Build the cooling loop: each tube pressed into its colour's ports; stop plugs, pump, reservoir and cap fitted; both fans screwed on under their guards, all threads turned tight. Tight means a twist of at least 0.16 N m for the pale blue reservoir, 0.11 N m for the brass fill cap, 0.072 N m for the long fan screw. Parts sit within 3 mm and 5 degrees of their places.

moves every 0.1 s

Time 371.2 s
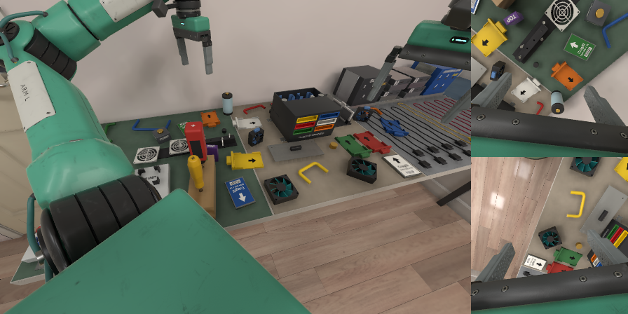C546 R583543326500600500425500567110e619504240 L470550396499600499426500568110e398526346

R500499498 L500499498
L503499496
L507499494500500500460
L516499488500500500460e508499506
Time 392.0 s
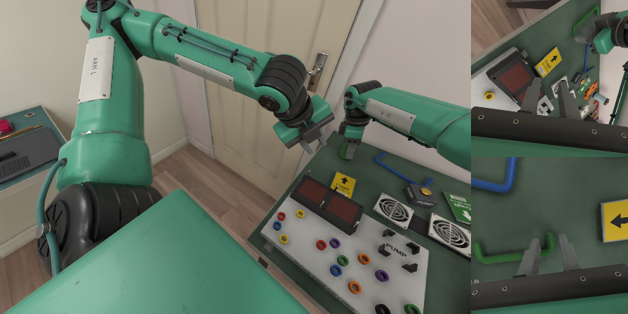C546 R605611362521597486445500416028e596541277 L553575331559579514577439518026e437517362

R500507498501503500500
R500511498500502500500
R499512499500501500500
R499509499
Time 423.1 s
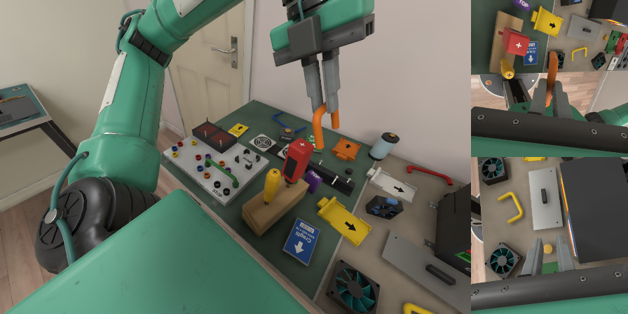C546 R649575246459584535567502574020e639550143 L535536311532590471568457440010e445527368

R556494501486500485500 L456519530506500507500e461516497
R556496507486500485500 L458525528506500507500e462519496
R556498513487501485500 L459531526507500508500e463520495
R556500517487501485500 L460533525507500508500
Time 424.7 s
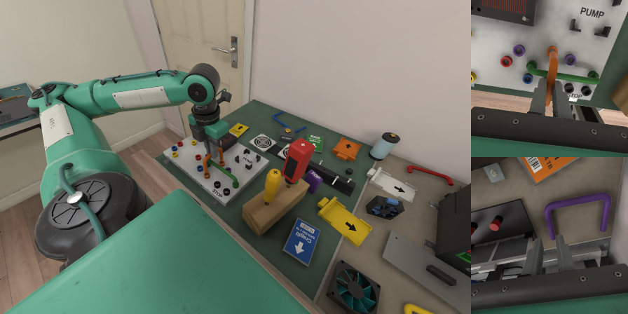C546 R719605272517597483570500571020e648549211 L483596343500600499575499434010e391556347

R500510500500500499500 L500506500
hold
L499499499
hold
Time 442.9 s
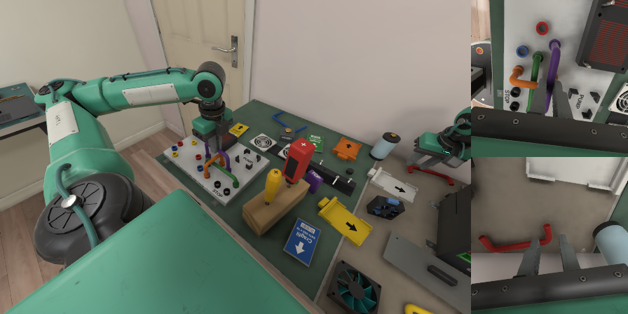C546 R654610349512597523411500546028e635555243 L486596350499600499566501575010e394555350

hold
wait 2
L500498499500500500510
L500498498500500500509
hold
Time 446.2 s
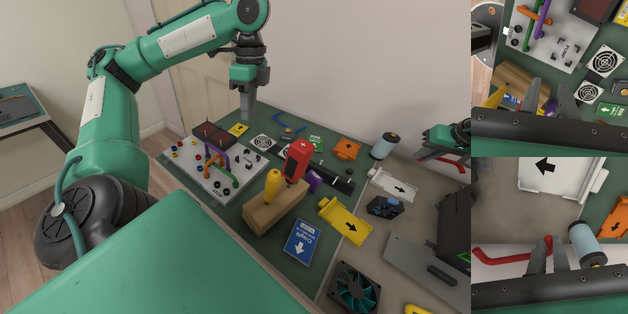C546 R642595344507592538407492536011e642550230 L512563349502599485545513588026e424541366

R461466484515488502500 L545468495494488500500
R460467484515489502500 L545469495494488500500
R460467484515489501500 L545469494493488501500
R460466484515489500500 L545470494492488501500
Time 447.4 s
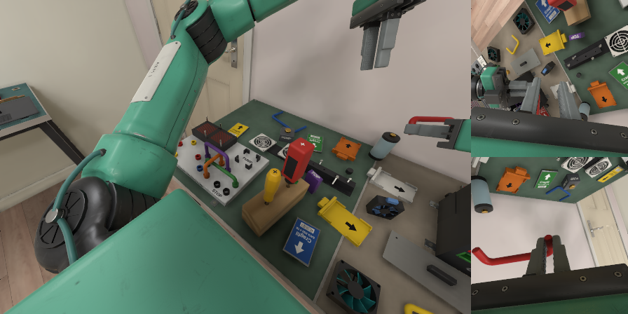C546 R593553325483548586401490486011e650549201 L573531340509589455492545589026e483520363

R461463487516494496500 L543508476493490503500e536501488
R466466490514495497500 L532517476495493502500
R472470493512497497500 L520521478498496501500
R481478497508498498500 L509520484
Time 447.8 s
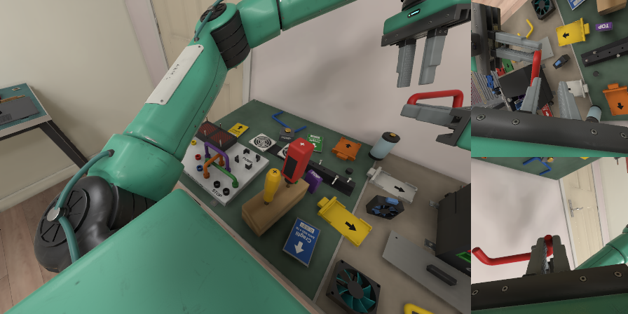C546 R580540320479531593402497478011e649548202 L587536332510586450482551584026e494521360

R489485501504499499500 L502513491
R490485503 L502512493
hold
hold
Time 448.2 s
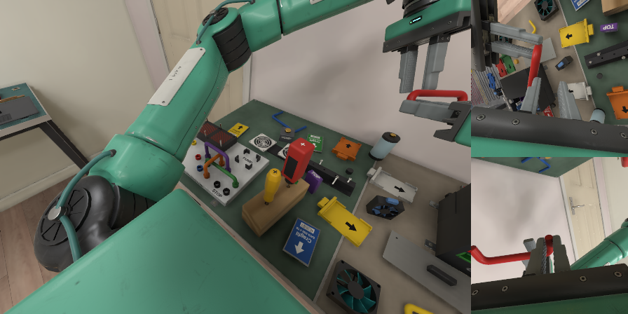C546 R577538319481531593402496481011e649547204 L588538329510585448482553583026e495523360

hold
L502506499
L501498503
R494490502 L500489506
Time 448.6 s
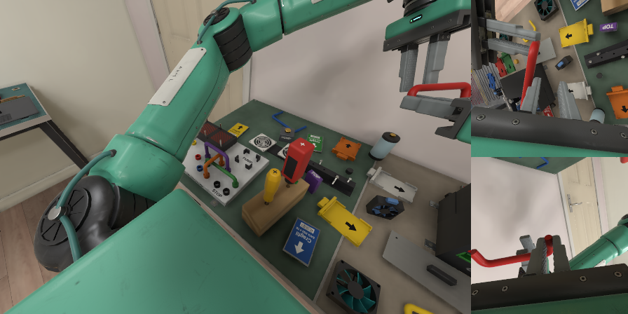C546 R576535320479527594402499478011e649546204 L589538330510585448481553583026e495523359

L497477508502499499500e501487494
L497473502e503485492
L499477493e506488492
L501484490
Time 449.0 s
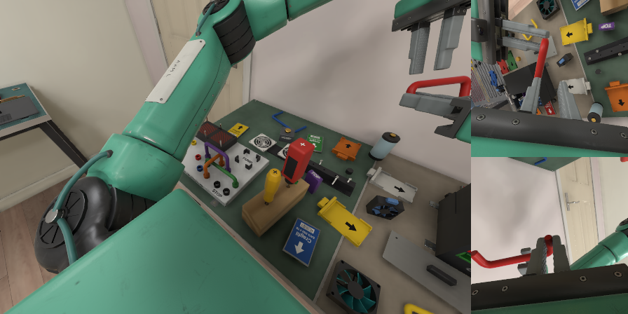C546 R576535320478526594403500477011e649547204 L588530331511586450481552584026e496517357

L501491491
L500496495
L499498497
hold
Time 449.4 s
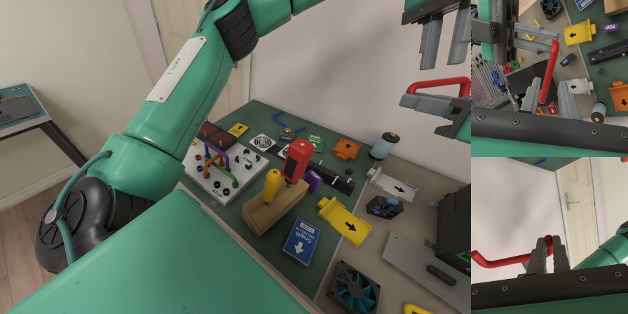C546 R576535320478527594403500477011e649547204 L589527328511586450481551584026e497516356

hold
L499499500
hold
B500503500
B498511500
B496522500
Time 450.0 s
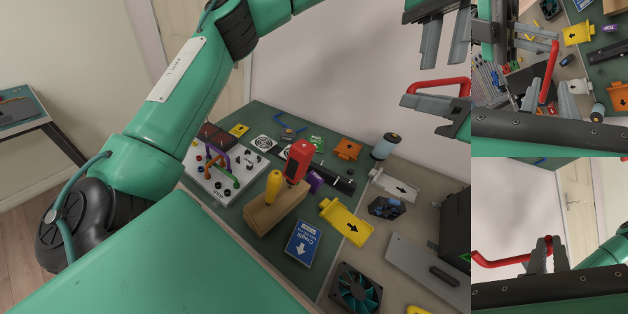C546 R576535320478526594403499477011e649547204 L589527328510586450481551584026e497516356

B494534500
B492544500
B490553500
B489559500
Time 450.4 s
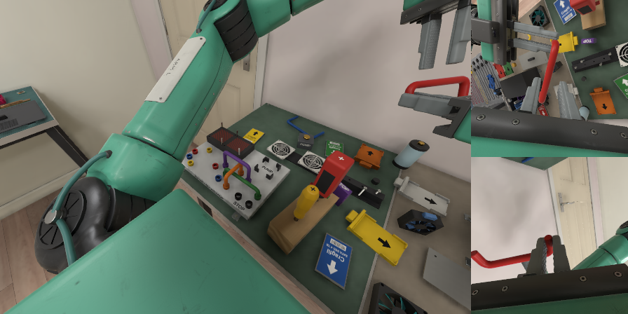C546 R576535320478527594403500477011e649547205 L589527329511586450481551584026e496516356

B489564500
B489565500
B488565500
B489562500
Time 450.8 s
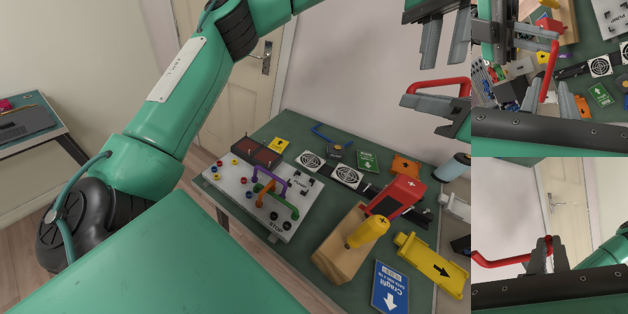C546 R576535320478527594403500477011e652547202 L589527328511586450481551584026e500516354

B490558500
B491551500
B492542500
B494531500
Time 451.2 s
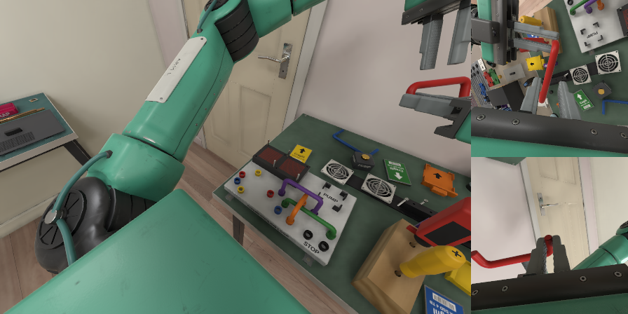C546 R576535320478527594403500477011e650547203 L589526328511586450481552584026e498516355

B497519500
B499508500
hold
hold
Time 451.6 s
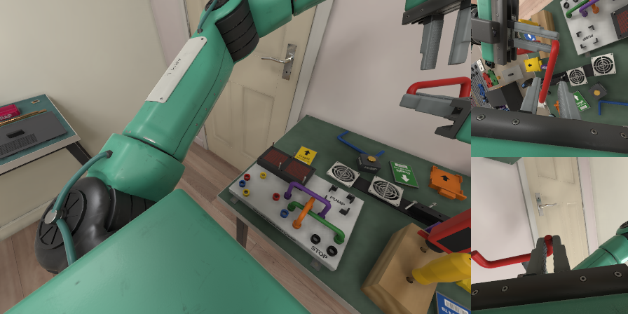C546 R576535320478527594403500477011e649547204 L589527328511586450481551584026e497516356

hold
hold
hold
hold
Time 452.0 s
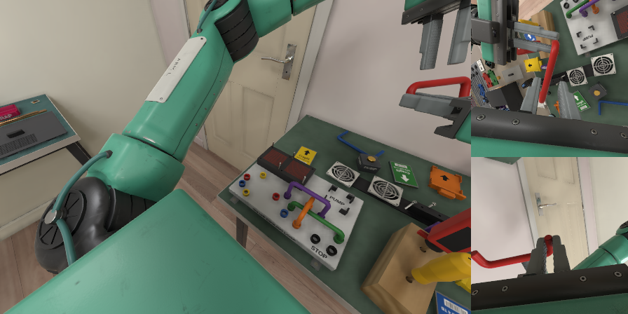C546 R576535320478527594403500477011e649547204 L589526328511586450481551584026e497516356

hold
L500503496499502498500
L500508493498504497500
L500511492498504497500
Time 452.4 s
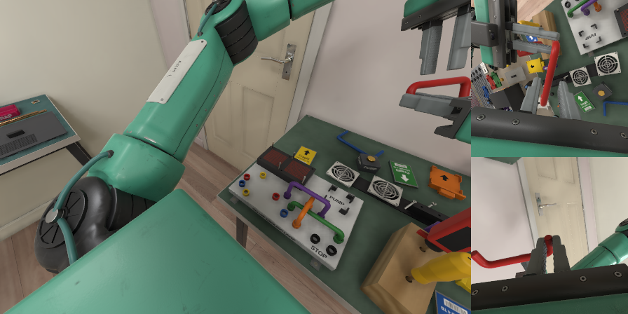C546 R576535320478527594403500477011e649547204 L589529327511585448486553583026e497518357

L500511492498502498500
L500508493
L500506494
L500504496
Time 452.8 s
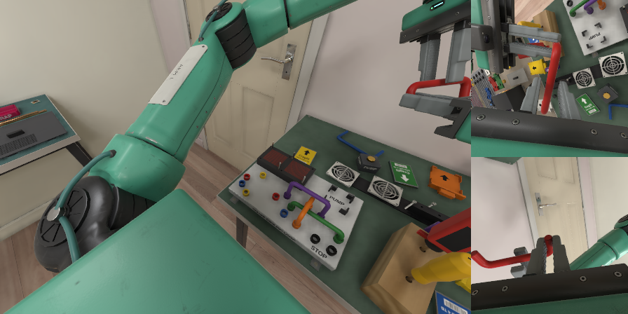C546 R576535320478527594403500477011e649547204 L590533324512584447487555583026e497521358

L499502498
hold
hold
L499499499500500500474
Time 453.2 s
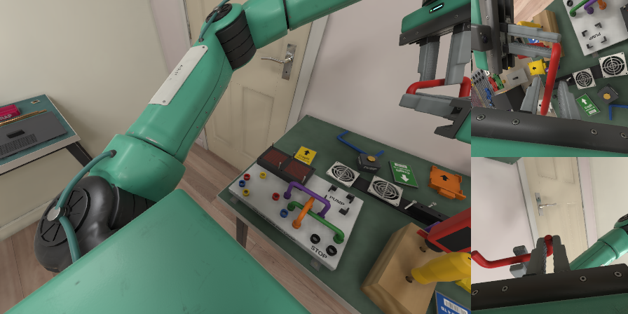C546 R576535320478527594403500477011e649547204 L590533324512584447487555583022e497521358

hold
hold
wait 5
L497499500
hold
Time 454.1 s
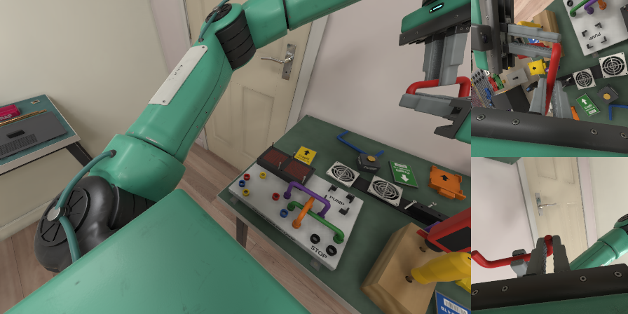C546 R576535320478527594403500477011e649547204 L590533324512584447487555583010e497521358

hold
hold
hold
R500499499500500500513
hold
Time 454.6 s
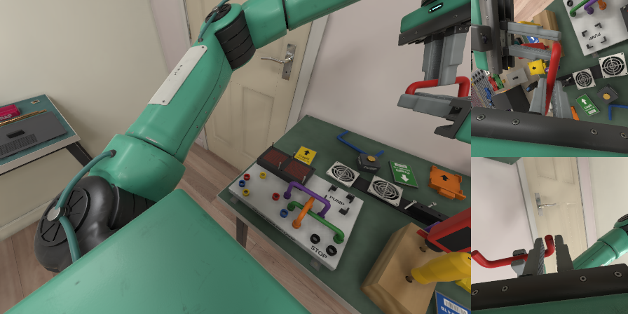C546 R576535320478527594403500477024e649547204 L590533324512584447487555583010e496521358

hold
hold
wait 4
R497500500
hold
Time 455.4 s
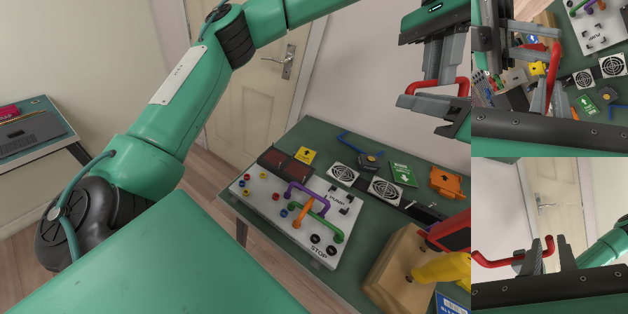C546 R576535320478527594403500477024e649547204 L590533324512584447487555583010e497521358

hold
R499499500
hold
R499499499 L498499500
R500497493 L497495503
R502496486500501501500 L493493505501501500500
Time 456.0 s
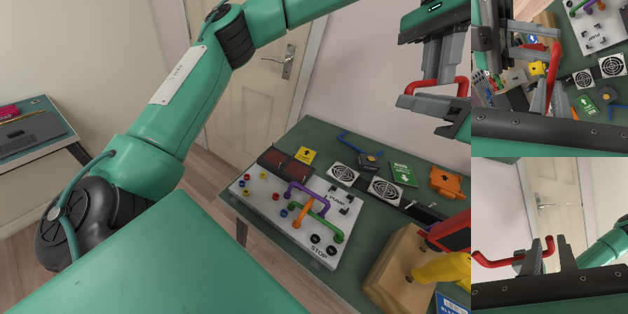C546 R576535320478527594403500477024e649547203 L589533324512584447487555583010e496521358

R506497479497502504500 L484498505504505498500
R509499475494503509500 L474507505507508497500e480501509
R510501475491504513500 L464518504509511496500e470505513
R511504477489505514500 L458526503511513495500
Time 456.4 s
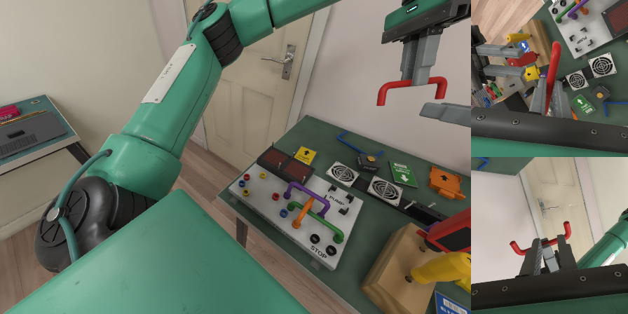C546 R579535311478530593402490481024e650546193 L582534327510587452496549587010e488521362

R512506480489505515500 L455531502511515495500
R512506481489506515504 L454532501511516496500
R511507481489507515500 L455534500511516498500
R511506481489507515500 L455534499511515498500e465512509
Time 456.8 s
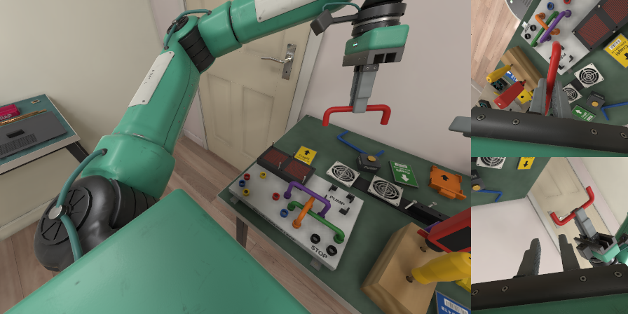C546 R585537302478542588407463494028e650547184 L561549327507594466521531592010e472528368

R511507481489507514500 L455535499511516498500
R511507482489508514500 L454535500511516499500
R511507482489509514500 L456536500511516500500
R512507482489509514500e497499483 L457537500510516500500
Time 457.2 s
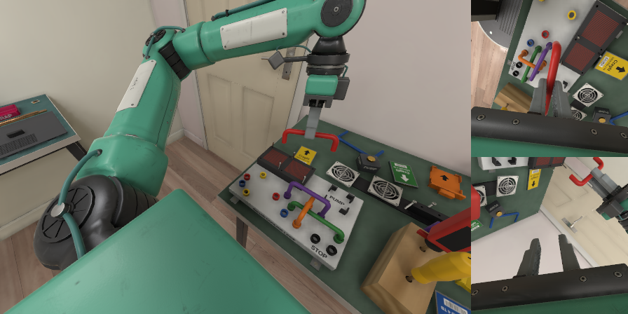C546 R590540295478550584416447510028e650548176 L544563327503598479541518590010e457534371

R512507482489509513500e497498483 L459539499510515500500
R511506482489509513500 L461541499509514501500
R511507483489510513500 L466544499508512501500e474518500
R511508483489510512500 L472547500506510501500e478519499
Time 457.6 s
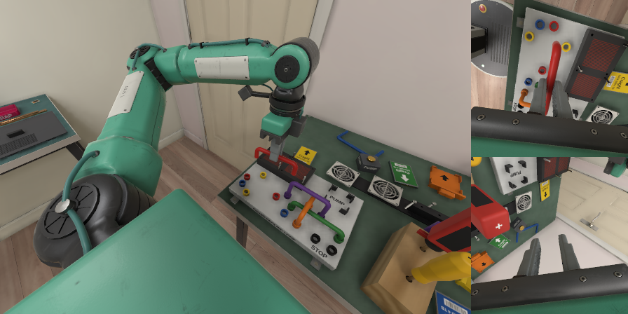C546 R596544287478560577433433533028e648547169 L525583327500600494561505579010e444542371

R511508483490511512500 L482545499504507501500e487519500
R511508483490511512500 L491541499
R512508482489511512500 L497529499501501500500
R512508482489511511500 L499518500
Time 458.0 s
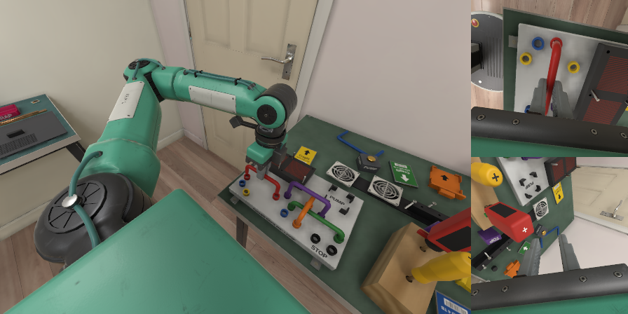C546 R601548280479568571453430553028e647548162 L520600326498600498566503575010e439549371

R511507482489512511500 L499508499
R510508483489513511500 L499502499
R511508483489513510500
R511508483490513509500
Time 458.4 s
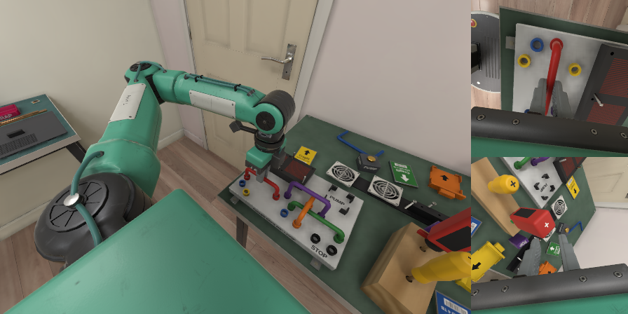C546 R607551272479575563475434571028e645548158 L520602326499600498566502575010e439551372

R511508483490513509500
R511508483489513509500
R511508483489514509500
R511508483490514509500
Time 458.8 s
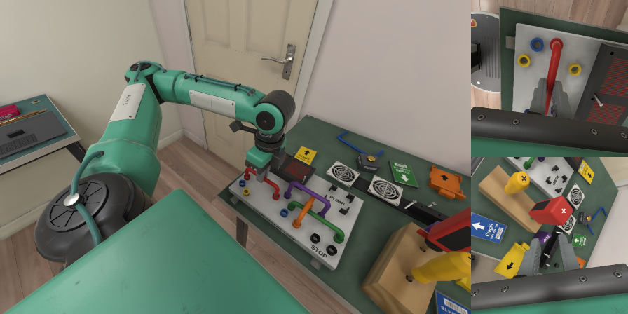C546 R612555265480582554499444583028e644549154 L520602326499600498566502575010e439551372

R511509483490514508500
R511509482489515507500e496497490
R511509483489515507500e497499492
R511508483490515507500e497501493
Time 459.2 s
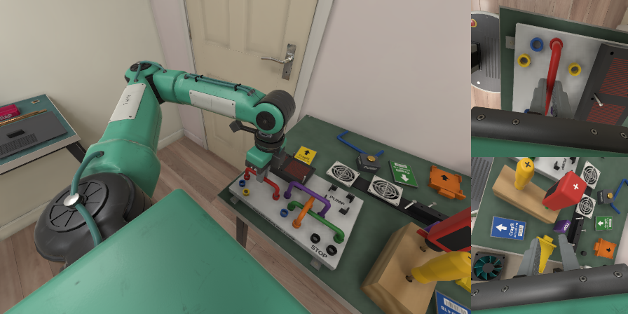C546 R617559258482587545524459588028e642548149 L520602326499600498566502575010e439551372

R511509483490515507500
R510509483490516506500
R510510483489516505500
R511510483489516505500
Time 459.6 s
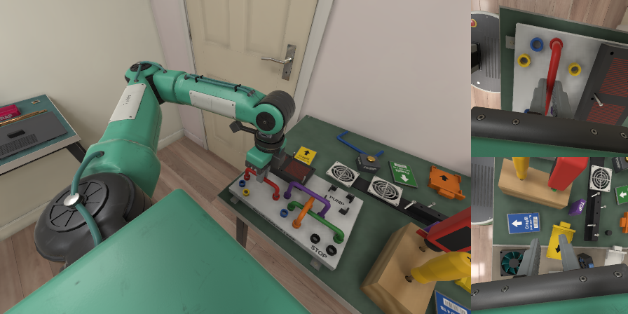C546 R622564251482592536547476585028e641550146 L520603326499600498566502575010e439551372

R511510484490516505500
R511509483490516504500
R511510483490516503500
R510510483490516503500
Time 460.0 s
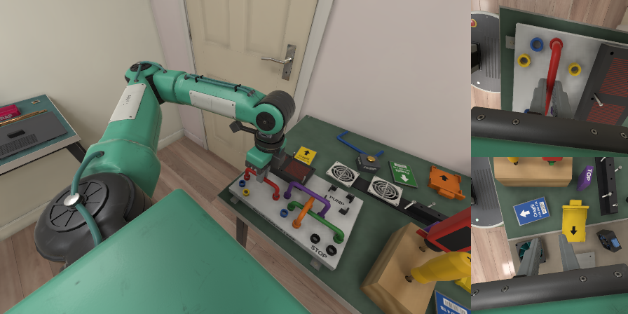C546 R627569244484595526568492573028e640551144 L520603326499600498566502575010e439551372

R510511483490516503500
R511511483490517503500
R511511483490517502500
R511511484490517501500
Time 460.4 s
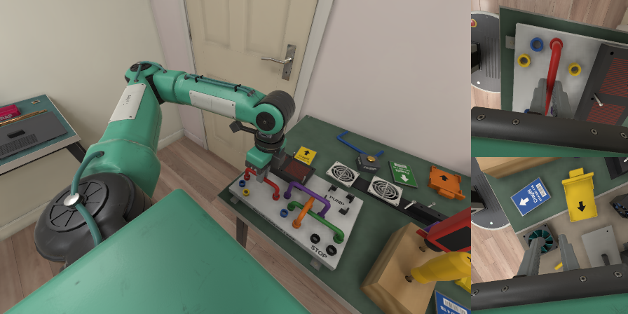C546 R632574237484598516584505555028e638552141 L520603326499600498566502575010e439551372

R510512484491517501500
R511512484491517501500
R511512483490517500500
R511513483490517499500
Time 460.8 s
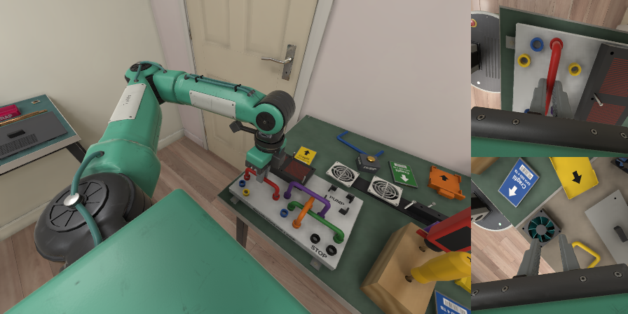C546 R637579230486599506595512530028e637553139 L520603326499600498566502575010e439551372

R510514483490517499500
R510514484491517499500
R510516484491517498500
R511517484491517498500
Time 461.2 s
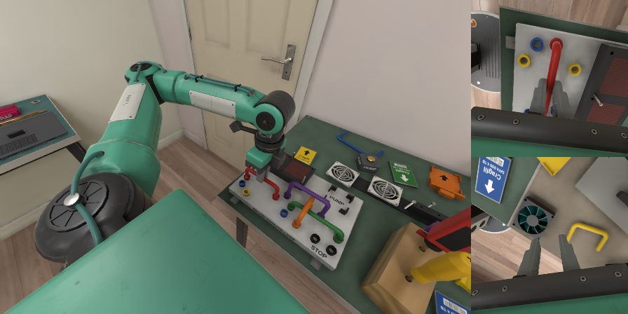C546 R642586224487599495599513504028e636554137 L520603326499600498566502575010e439551372

R511518484491517498500
R511520484490517497500
R510524484490516496500
R510527484491516496500
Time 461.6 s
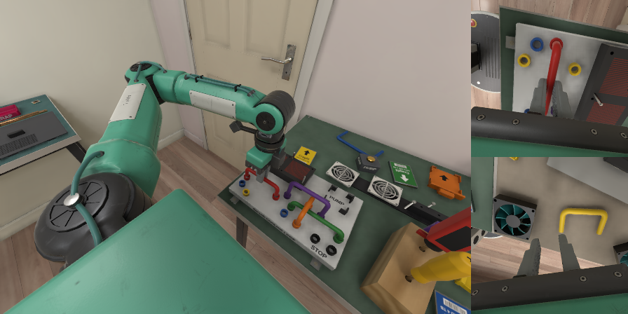C546 R647595217488598484597508477028e635556135 L520603326499600498566502575010e439551372

R508531486493514496500
R506532489494511497500
R504526493496507498500
R502517497
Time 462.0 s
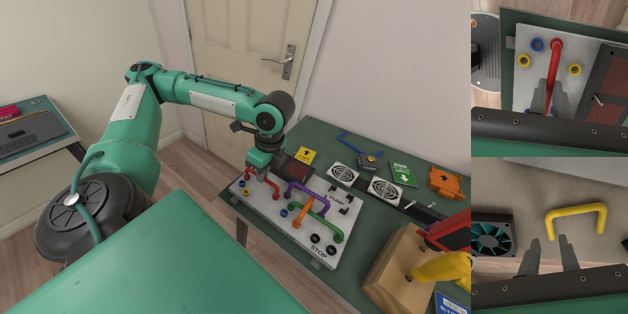C546 R651609212489597477592501461028e634558134 L520603326499600498566502575010e439551372

R500507499
R498501500
hold
hold
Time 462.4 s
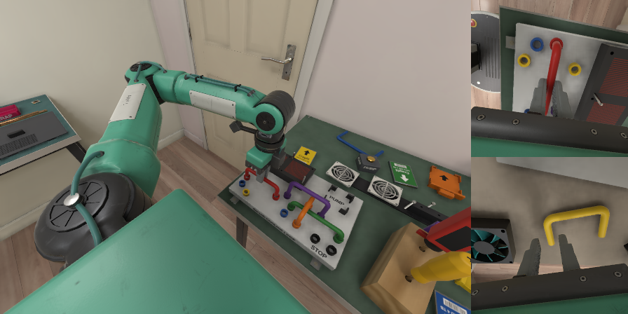C546 R651611212489597477592501460028e634558134 L520603326499600498566502575010e439551372

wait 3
R500498500
hold
R499499500
hold
hold
R499499500
L500501500
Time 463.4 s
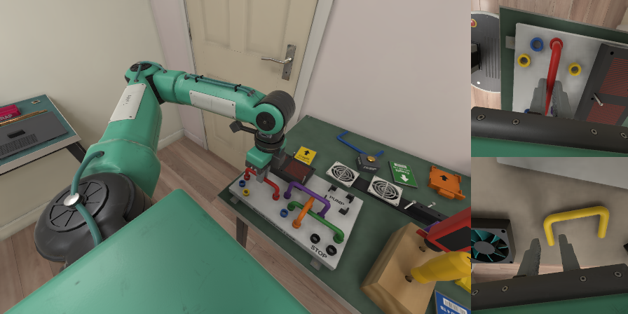C546 R651611212489597477592501461028e634558134 L520603326499600498566502575010e439551372

L500503500
L500504499
L499504499
L499504500
